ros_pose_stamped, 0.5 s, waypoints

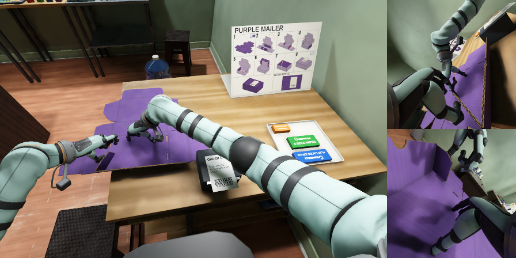R 532 112 832, 6 1 -100, 21 98 2, 58, tips 13 -11 103, 13 84 105, 5 36 63. L 460 192 892, 23 -29 -93, -57 73 -37, 28, tips 12 -12 90, 13 -67 92, 5 -37 62. Base. Head -10 46. Camera 122 -13 1387, 61 -12 -78, -17 -99 2
right_pose: {position: {x: 0.5319, y: 0.1117, z: 0.8318}, orientation: {x: 0.108, y: 0.994, z: 0.008, w: 0.029}}
right_gripper: {position: 0.0584}
right_thumb: {thumb_x: 0.0129, thumb_y: -0.0109, thumb_z: 0.1031}
right_index: {index_x: 0.0127, index_y: 0.0839, index_z: 0.1049}
right_middle: {middle_x: 0.0053, middle_y: 0.0363, middle_z: 0.0627}
left_pose: {position: {x: 0.4602, y: 0.1919, z: 0.8917}, orientation: {x: -0.320, y: 0.928, z: -0.180, w: 0.061}}
left_gripper: {position: 0.0277}
left_thumb: {thumb_x: 0.0117, thumb_y: -0.0117, thumb_z: 0.0902}
left_index: {index_x: 0.0129, index_y: -0.0672, index_z: 0.0917}
left_middle: {middle_x: 0.0051, middle_y: -0.0368, middle_z: 0.0623}
base: {forward: 0.0000, left: 0.0000, turn_left: 0.000}
head: {pan: -0.173, tilt: 0.802}

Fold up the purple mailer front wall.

right_pose: {position: {x: 0.5310, y: 0.1115, z: 0.8246}, orientation: {x: 0.111, y: 0.993, z: 0.009, w: 0.027}}
right_gripper: {position: 0.0433}
right_thumb: {thumb_x: 0.0198, thumb_y: 0.0008, thumb_z: 0.1060}
right_index: {index_x: 0.0136, index_y: 0.0743, index_z: 0.1067}
right_middle: {middle_x: 0.0054, middle_y: 0.0363, middle_z: 0.0626}
left_pose: {position: {x: 0.4298, y: 0.1592, z: 0.8771}, orientation: {x: -0.338, y: 0.925, z: -0.165, w: 0.059}}
left_gripper: {position: 0.0275}
left_thumb: {thumb_x: 0.0133, thumb_y: -0.0117, thumb_z: 0.0902}
left_index: {index_x: 0.0125, index_y: -0.0673, index_z: 0.0917}
left_middle: {middle_x: 0.0052, middle_y: -0.0368, middle_z: 0.0624}
base: {forward: 0.0001, left: -0.0001, turn_left: 0.000}
